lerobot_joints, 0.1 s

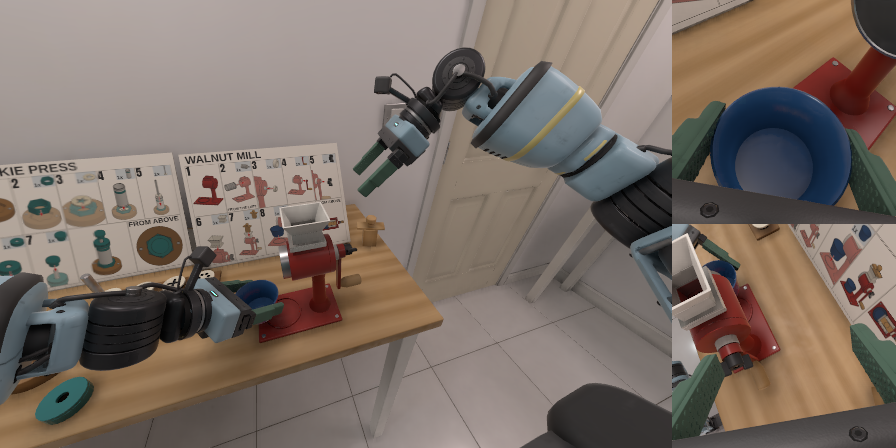R joints 130 51 -76 86 -62 79 -32, 578 -219 267, 21 62 -75, 95 -32 0, 95. L joints 139 33 -126 117 29 -19 -103, 532 12 63, 46 -68 -57, -83 -55 -1, 84. Torso joints 390. Base. Camera 204 -30 433, 78 -28 -55, -34 -94 0
{"right_j1.pos": 130.1, "right_j2.pos": 51.1, "right_j3.pos": -75.8, "right_j4.pos": 85.9, "right_j5.pos": -61.7, "right_j6.pos": 78.9, "right_j7.pos": -31.6, "right_grip.pos": 86, "left_j1.pos": 138.9, "left_j2.pos": 32.5, "left_j3.pos": -125.9, "left_j4.pos": 116.8, "left_j5.pos": 29.2, "left_j6.pos": -18.6, "left_j7.pos": -102.7, "left_grip.pos": 76, "t1.pos": 390.4, "forward.pos": 0.0, "left.pos": 0.0, "turn_left.pos": 0.0}

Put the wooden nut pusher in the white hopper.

{"right_j1.pos": 127.2, "right_j2.pos": 53.9, "right_j3.pos": -77.0, "right_j4.pos": 82.5, "right_j5.pos": -63.7, "right_j6.pos": 76.2, "right_j7.pos": -33.9, "right_grip.pos": 86, "left_j1.pos": 138.9, "left_j2.pos": 32.5, "left_j3.pos": -125.9, "left_j4.pos": 116.8, "left_j5.pos": 29.1, "left_j6.pos": -18.6, "left_j7.pos": -102.7, "left_grip.pos": 73, "t1.pos": 390.7, "forward.pos": 0.1, "left.pos": 0.0, "turn_left.pos": 0.0}
